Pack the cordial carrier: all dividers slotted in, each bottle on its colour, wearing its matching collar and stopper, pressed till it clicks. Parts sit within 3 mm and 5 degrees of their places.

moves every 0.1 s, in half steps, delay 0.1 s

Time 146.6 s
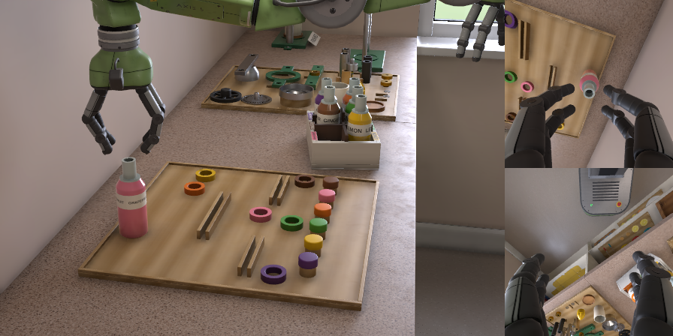C524 R618596612500600500424500435126t518426647i518574647m482574647r482426647e673561565 L450609514501600500400501495042t518529647i518471647m482471647r482529647e527548508

hold
hold
L502518500t500502500i500499500m500499500r500502500
L502540502
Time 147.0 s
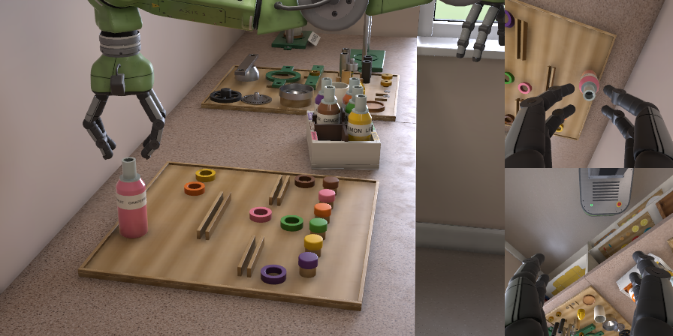C524 R618596612500600500424500435126t518426647i518574647m482574647r482426647e673561565 L450610514500600500400500495042t518529647i518471647m482471647r482529647e527549508

L504562502
L504568500502500502500m500499500
L502558500
L502538500
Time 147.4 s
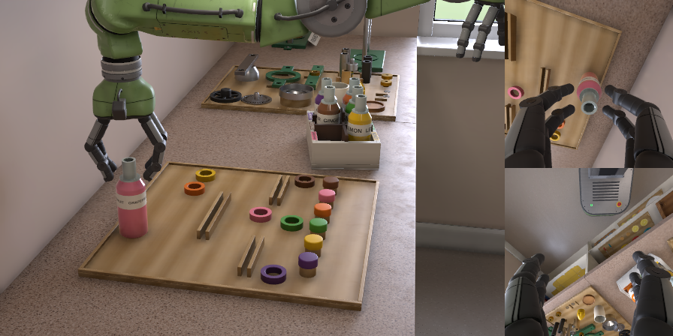C524 R618596612500600500424500435126t518426647i518574647m482574647r482426647e673561565 L450621514500600500400500495045t518531647i518470647m482470647r482530647e527552508

L502514500
L506504500
hold
hold
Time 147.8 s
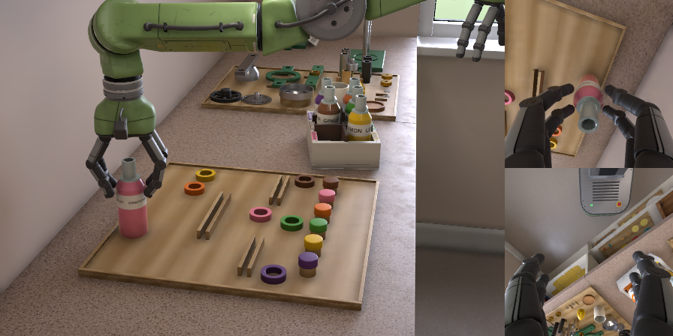C524 R618596612500600500424500435126t518426647i518574647m482574647r482426647e673561565 L450627514500600500400500495045t518531647i518470647m482470647r482530647e527553508

Lt500497500i500503500m500503500r500496500
Lt500495500i500506500m500505500r500494500
Lt500495500m500505500r500494500
Lt500495500i500506500m500505500r500494500
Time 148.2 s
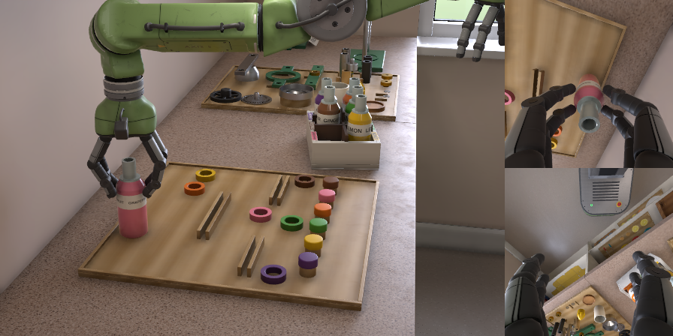C524 R618596612500600500424500435126t518426647i518574647m482574647r482426647e673561565 L450627515500600500400500495040t518528647i518472647m482472647r482527647e527553508

Lt500495500i500506500m500505500r500494500
Lt500495500i500506500m500505500r500498500
Lt500498499i500503499m500502499r500496499
Lt500493497i500511496m500511496r500487495
